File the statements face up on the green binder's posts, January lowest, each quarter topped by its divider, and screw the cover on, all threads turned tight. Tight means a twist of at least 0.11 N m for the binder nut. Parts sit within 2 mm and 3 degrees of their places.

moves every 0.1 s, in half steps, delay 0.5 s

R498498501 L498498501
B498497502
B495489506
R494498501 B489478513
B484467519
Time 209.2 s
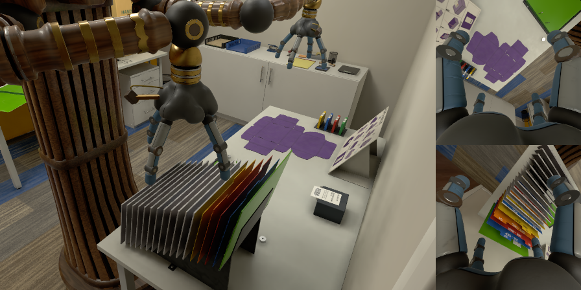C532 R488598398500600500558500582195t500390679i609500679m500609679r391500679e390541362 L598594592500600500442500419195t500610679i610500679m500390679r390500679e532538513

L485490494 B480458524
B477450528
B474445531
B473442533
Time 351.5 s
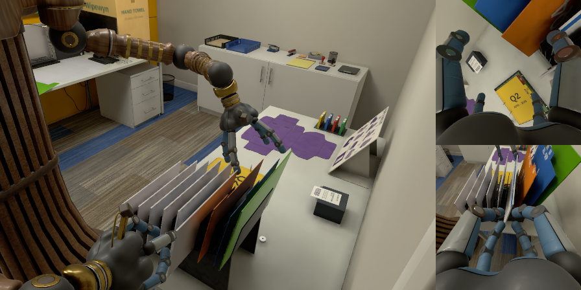C532 R475637367540546579551561439028t500476679i524500679m500524679r476500679e343591319 L538640466544585472447500415195t500609679i610500679m500390679r390500679e468595582

R501498506
hold
L498498504
hold
R499500503501500502500
R505502509504504507500 L499498503
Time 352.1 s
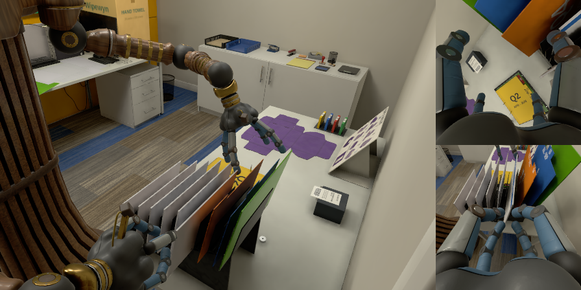C532 R476637367540546579550561439028t500476679i524500679m500524679r476500679e344591319 L538640466544585472447500415195t500609679i610500679m500390679r390500679e468595582

R512504516506508515500
R516508523510512522500
R520510530511514524500
R522510538508510514500e533494506
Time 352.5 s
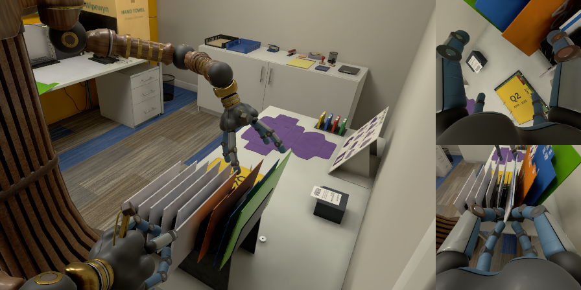C532 R476637367540546579550562439028t500476679i524500679m500524679r476500679e344591320 L538640466544585472447500415195t500609679i610500679m500390679r390500679e468595582

R523510544503504505500t500502500i498500500m500498500r503500500
R525510548t500504500i495500500m500496500r505500500
R525510548t500504500m500496500r505500500
R523510544t500504500i495500500m500495500r505500500
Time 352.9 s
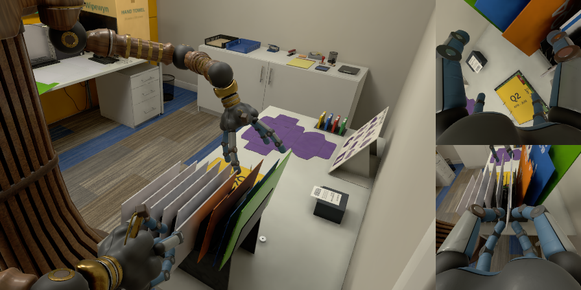C532 R480640372539546579535572441028t500476679i524500679m500524679r476500679e348590320 L538640466544585472447500415195t500609679i610500679m500390679r390500679e468595582

R520508539t500504500i495500500m500495500r505500500
R511502524t500504500i495500500m500495500r505500500
Rt500505500i495500500m500495500r506500500
R497498502t500505500i494500500m500495500r506500500
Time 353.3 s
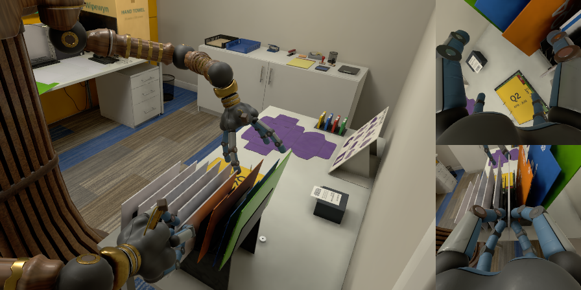C532 R486642382540546580532574441022t500480679i520500679m500521679r480500679e354590322 L538640466544585472447500415195t500609679i610500679m500390679r390500679e468595582

Rt500501500i498500499m500499499r502500499 L500498504
Rt500508495i485499491m500486491r514501491 L511494524
Rt500517488i473499481m499474482r526501481 L526490545
Rt500523484i466498474m499467475r534501474 L538486568e488492532
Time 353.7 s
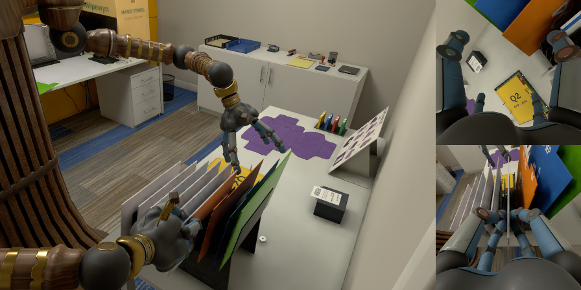C532 R489643387540546579532574441012t500485679i515500679m500516679r485500680e358591323 L538640467544585472447500415195t500609679i610500679m500390679r390500679e468595582

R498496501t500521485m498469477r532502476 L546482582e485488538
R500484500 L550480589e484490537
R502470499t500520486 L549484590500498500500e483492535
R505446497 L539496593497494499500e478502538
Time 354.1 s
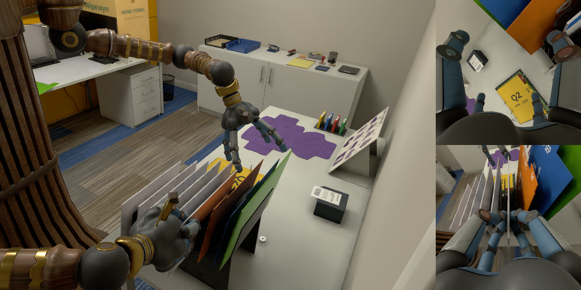C532 R489644387540546579532574441005t500488678i512501678m501513677r489499678e357591323 L541639471544585472447500415195t500610679i610500679m500390679r390500679e466595585

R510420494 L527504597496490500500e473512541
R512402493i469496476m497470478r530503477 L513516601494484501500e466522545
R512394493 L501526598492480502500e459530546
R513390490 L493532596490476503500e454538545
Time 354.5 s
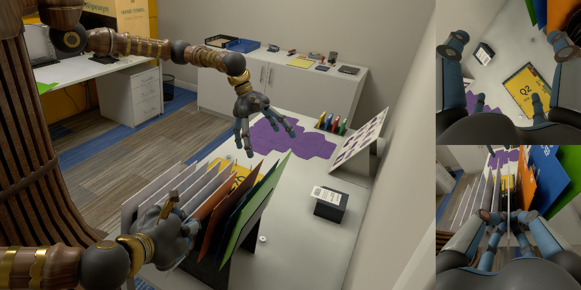C532 R489641387540546579532574441004t500489677i512502678m501512677r490499677e358589323 L552636490544585472447500415195t500610679i610500679m500390679r390500679e462592595

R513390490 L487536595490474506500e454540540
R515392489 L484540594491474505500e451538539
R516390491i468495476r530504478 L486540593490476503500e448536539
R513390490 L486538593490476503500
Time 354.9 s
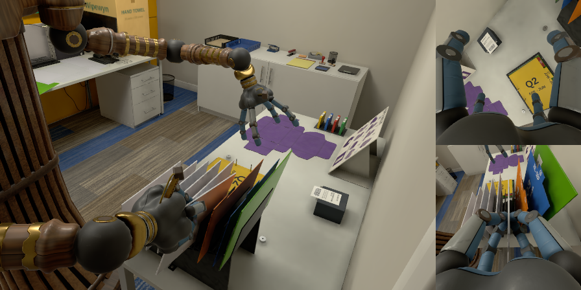C532 R492621385540547579532574441003t500489677i511502677m501512677r490498677e359578322 L556640511546585473457495410195t500610679i610500679m500390679r390500679e454597606

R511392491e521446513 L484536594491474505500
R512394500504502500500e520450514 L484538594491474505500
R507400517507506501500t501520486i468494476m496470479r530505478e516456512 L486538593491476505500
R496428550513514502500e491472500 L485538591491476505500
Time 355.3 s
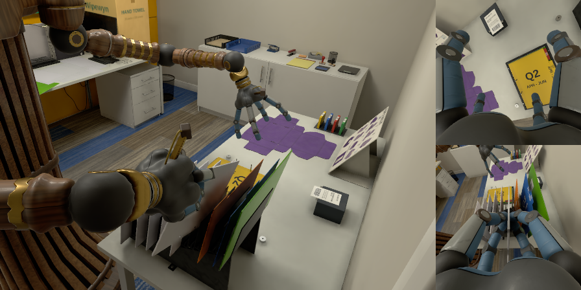C532 R496598383540547579532574440003t500489677i511502677m501512677r490498677e362565323 L554648532548584475475486404195t500610679i610500679m500390679r390500679e441605617

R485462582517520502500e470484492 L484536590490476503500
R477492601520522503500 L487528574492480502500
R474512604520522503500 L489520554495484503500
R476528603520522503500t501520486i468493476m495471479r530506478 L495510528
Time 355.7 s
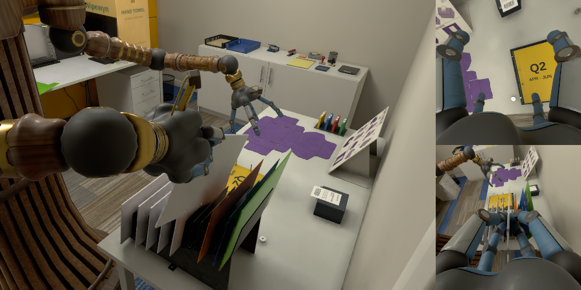C532 R499575383541545579531575441003t500489677i511502677m501512677r490499677e365552325 L551657553550584478494478403195t500610679i610500679m500390679r390500679e428613624

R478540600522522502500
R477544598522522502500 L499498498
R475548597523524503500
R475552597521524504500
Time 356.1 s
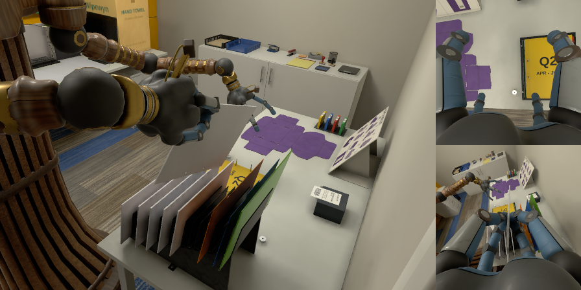C532 R496571404552537577520583447003t500489677i511502677m501511677r490498677e357548323 L549664570551584480510472405195t500610679i610500679m500390679r390500679e419619627

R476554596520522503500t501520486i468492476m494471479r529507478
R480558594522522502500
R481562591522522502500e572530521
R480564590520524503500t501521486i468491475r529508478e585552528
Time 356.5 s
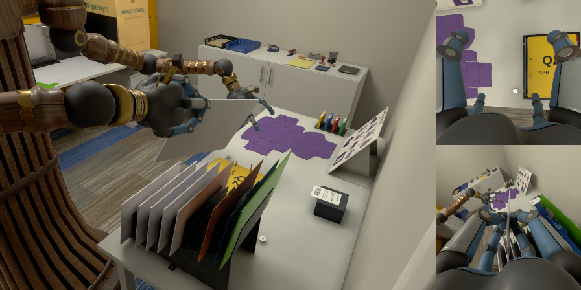C532 R492580425564527572509590458003t500489677i511502677m501511677r490499677e357548323 L549665571550584481511472405195t500610679i610500679m500390679r390500679e419620627

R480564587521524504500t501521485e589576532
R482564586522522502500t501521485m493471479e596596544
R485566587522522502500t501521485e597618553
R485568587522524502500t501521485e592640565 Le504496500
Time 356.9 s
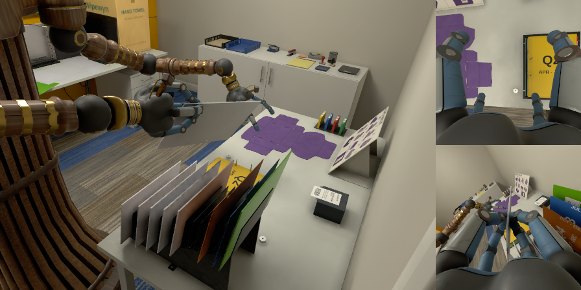C532 R489592446575518564501596471003t500489677i511502677m501511677r490499677e369548327 L549665571550584481511472405195t500610679i610500679m500390679r390500679e419620627

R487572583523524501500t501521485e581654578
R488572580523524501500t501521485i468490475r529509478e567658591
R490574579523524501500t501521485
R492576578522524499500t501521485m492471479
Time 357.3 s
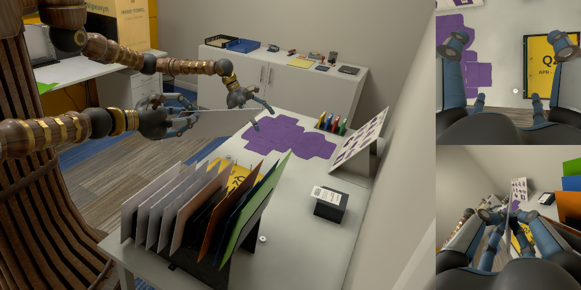C532 R487607465585511552495599487003t500489677i511501677m501511677r490499677e389567336 L549665571550584481511472404195t500610679i610500679m500390679r390500679e419619627

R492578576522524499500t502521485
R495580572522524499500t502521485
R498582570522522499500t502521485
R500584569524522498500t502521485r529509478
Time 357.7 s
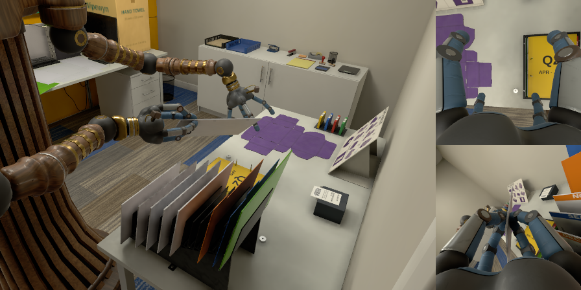C532 R485623482593505537492600505003t500488677i511501677m502511677r490499677e404600355 L549665571550584481511472405195t500610679i610500679m500390679r390500679e419619627

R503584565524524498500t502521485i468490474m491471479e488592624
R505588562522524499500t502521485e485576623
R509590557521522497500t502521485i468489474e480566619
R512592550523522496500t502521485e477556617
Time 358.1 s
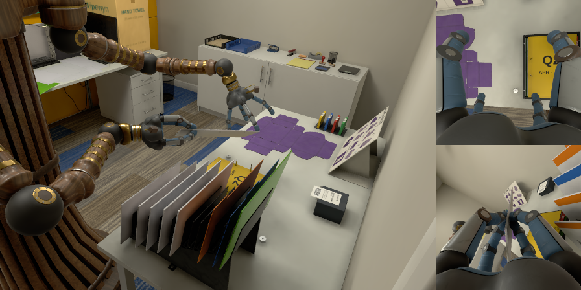C532 R485641498598501521494597522003t500488677i511501677m502511677r490499677e407629380 L549665571550584481511472405195t500610679i610500679m500390679r390500679e419619627

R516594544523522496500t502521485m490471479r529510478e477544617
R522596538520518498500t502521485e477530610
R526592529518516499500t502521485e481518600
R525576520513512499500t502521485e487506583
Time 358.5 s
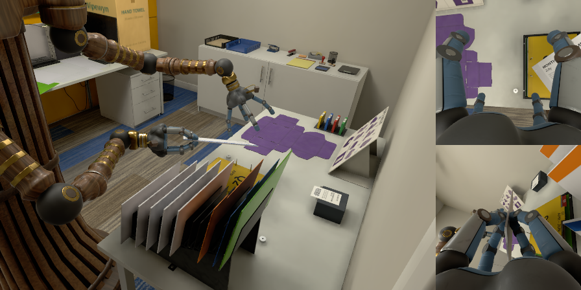C532 R487661512600499503500593538003t500488677i511501677m502511677r490499677e403647407 L549665571550584481511472405195t500610679i610500679m500390679r390500679e419619627

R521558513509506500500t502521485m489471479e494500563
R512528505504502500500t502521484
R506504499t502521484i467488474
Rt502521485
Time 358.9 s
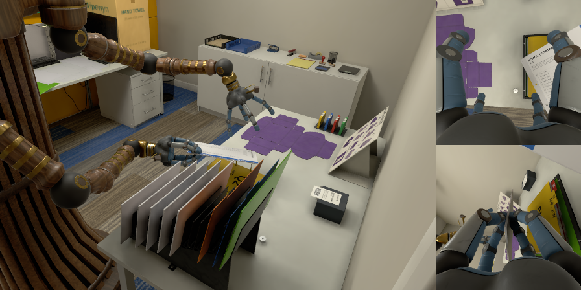C532 R491682520599498488508586550003t500488677i511501677m502511677r490499677e398655431 L549665571550584481511472405195t500610679i610500679m500390679r390500679e419619627

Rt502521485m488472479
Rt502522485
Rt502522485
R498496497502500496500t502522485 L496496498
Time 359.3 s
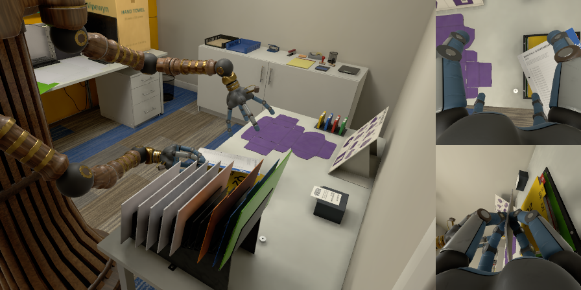C532 R494691522599498484510584553004t500488677i511501677m502511677r490499677e397655439 L549665571550584481511472405195t500610679i610500679m500390679r390500679e419619627

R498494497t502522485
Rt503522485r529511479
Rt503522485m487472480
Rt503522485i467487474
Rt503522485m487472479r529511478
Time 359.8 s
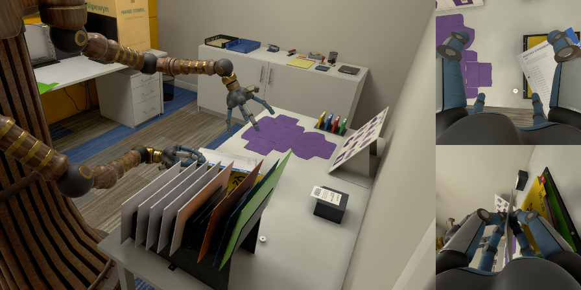C532 R494690522599499484509584553004t500488677i511501677m502511677r490499677e397655438 L549665571550584481511472405195t500610679i610500679m500390679r390500679e419619627

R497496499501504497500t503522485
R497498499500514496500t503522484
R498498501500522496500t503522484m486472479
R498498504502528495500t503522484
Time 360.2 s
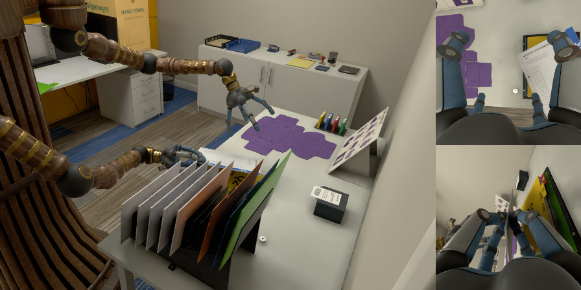C532 R494690521599498484510584554004t500488677i511501677m502511677r490499677e397655438 L549665570550584481511472405195t500610679i610500679m500390679r390500679e419619627

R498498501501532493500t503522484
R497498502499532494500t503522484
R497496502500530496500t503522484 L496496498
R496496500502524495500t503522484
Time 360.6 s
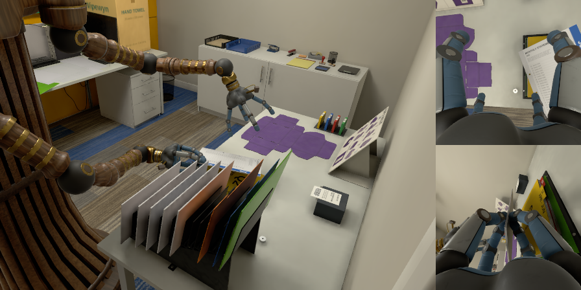C532 R494690521597496475516584552004t500488677i511501677m502511677r490499677e396654446 L549665570550584481511472405195t500610679i610500679m500390679r390500679e419619627

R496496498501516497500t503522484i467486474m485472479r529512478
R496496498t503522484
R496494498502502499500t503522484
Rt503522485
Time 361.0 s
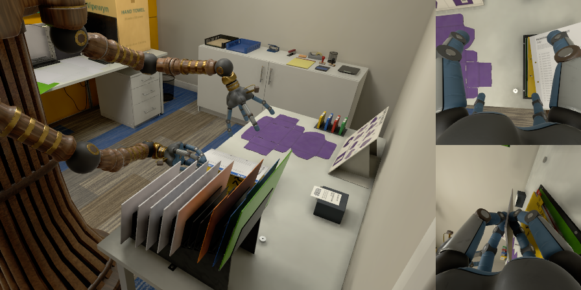C532 R494690521588492454531583546004t500488677i511501677m502511677r490499677e394648468 L549665571550584481511472405195t500610679i610500679m500390679r390500679e419619627

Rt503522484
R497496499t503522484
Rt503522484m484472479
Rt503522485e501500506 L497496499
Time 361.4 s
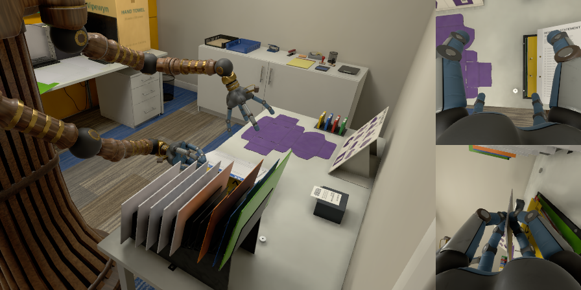C532 R494690521585492447535583543004t500488677i511501677m502511677r490499677e392645477 L549664570550584481511472405195t500610679i610500679m500390679r390500679e419619627

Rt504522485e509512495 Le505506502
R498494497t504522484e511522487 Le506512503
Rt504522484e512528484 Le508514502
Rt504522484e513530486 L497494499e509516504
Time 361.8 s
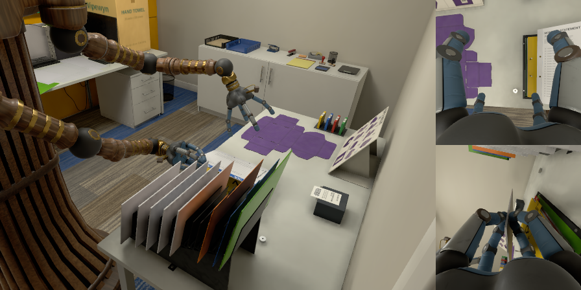C532 R494690521585492447535583544004t500488677i511501677m502511677r490499677e392645477 L549664570550584481511472405195t500610679i610500679m500390679r390500679e419619627

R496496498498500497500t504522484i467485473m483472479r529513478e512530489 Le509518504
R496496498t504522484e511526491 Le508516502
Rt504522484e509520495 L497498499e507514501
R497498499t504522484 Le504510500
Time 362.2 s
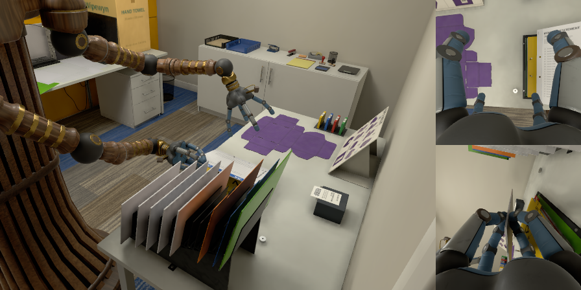C532 R494690521585492447535583544004t500488677i511501677m502511677r490499677e395650472 L549665570551584481511472405195t500610679i610500679m500390679r390500679e420621628

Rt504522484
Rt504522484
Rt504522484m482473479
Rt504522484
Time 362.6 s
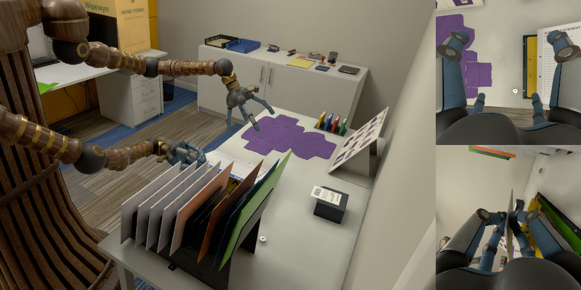C532 R494690521585492447535583543004t500488677i511501677m502511677r490499677e398656468 L549664571550584481511472404195t500610679i610500679m500390679r390500679e421624629

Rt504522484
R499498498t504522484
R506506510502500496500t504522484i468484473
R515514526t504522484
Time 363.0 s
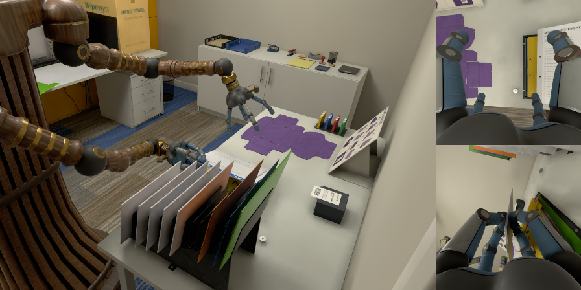C532 R494690521585491447535583543004t500488677i511501677m502511677r490499677e398657468 L549664570550584481511472405195t500610679i610500679m500390679r390500679e421625629

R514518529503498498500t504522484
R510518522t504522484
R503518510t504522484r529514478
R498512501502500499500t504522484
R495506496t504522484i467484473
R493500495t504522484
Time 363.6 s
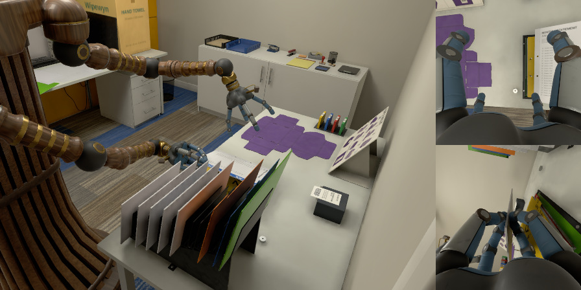C532 R497693525584491447536582544004t500488677i511501677m502511677r490499677e395653479 L549664570550584481511472405195t500610679i610500679m500390679r390500679e421625629

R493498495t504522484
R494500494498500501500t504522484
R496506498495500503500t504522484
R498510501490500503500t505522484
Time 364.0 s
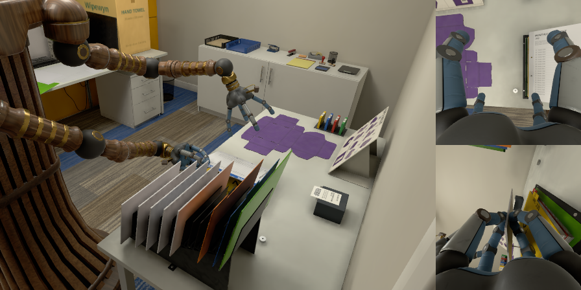C532 R498697527584491447536582545004t500488677i511501677m501511677r490499677e391651486 L549664570550584481511472405195t500610679i610500679m500390679r390500679e421625629

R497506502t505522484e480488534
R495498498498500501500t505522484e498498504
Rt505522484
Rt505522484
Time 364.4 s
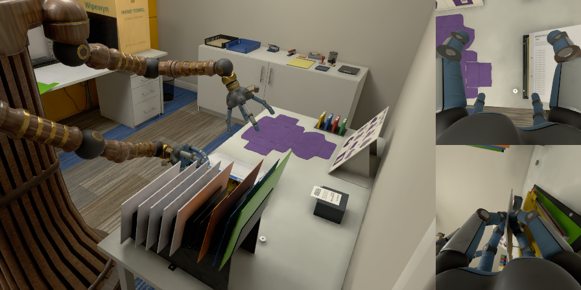C532 R498698527585492447535583544004t500488677i511501677m501511677r490499677e391651487 L549664570550584481511472405195t500610679i610500679m500390679r390500679e421625629

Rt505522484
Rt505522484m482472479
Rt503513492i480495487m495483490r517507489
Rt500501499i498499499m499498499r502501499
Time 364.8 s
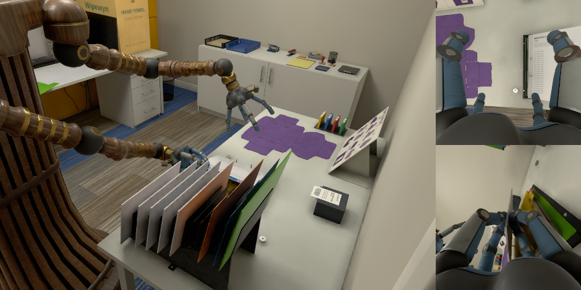C532 R498700527585492448533585541004t500488677i511501677m502512677r490499677e389650490 L549664571550584481511472405195t500610679i610500679m500390679r390500679e421625629

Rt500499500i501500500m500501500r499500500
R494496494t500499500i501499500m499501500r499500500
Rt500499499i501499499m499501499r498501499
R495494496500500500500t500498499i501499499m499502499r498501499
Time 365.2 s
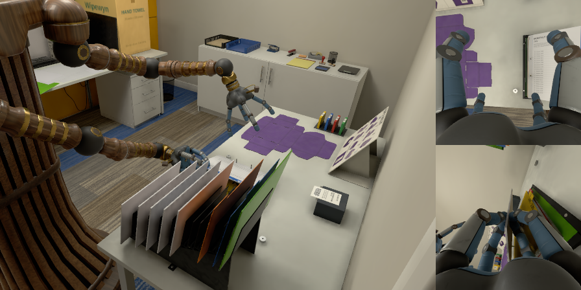C532 R498700527585492448533585541004t500488677i511501677m502512677r490499677e389650490 L549664571550584481511472405195t500610679i610500679m500390679r390500679e421625629

Rt500492500i508499499m498508500r490501500
Rt500489501i510499500m497510501r489501501
Rt500493502i508499501m497511502r492500502
Rt500498501m498510502r496500501
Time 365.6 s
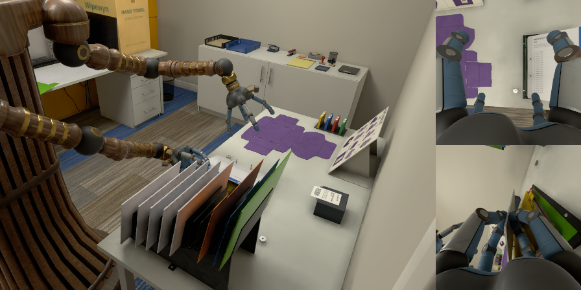C532 R498700527585492448533585541009t500486678i515501679m503514678r488499678e388650491 L549664570550584481511472405195t500610679i610500679m500390679r390500679e421625629

R495500498501498502500i500500501m499510503
R492504498501494506500
R491504496502490508500m500508502
R490504494504490507500
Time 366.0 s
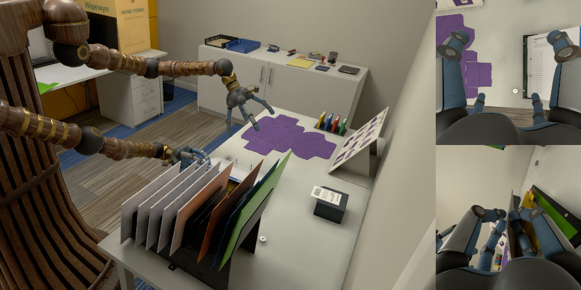C532 R498700527585492448533585541023t500476678i522500677m501519677r479500678e389650489 L549664570550584481511472405195t500610679i610500679m500390679r390500679e421625629

R491502496504490507500m501503501
R491502500503486510500m501501501
R489504501506482515500i500499500m501499501
R487506501509478520500m501495499
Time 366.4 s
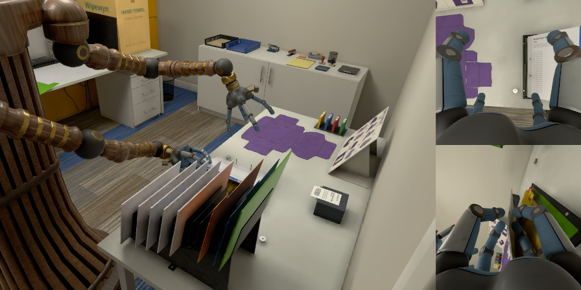C532 R498700528587496450528585543031t500476679i524500679m498526679r476500678e394654479 L549665571550584481511472405195t500610679i610500679m500390679r390500679e421625629

R487506501512474521500m501494498
R488506502513474523500m500496499e493530419
R488506502513474523500i498499499e490526425
R488506502513474523500
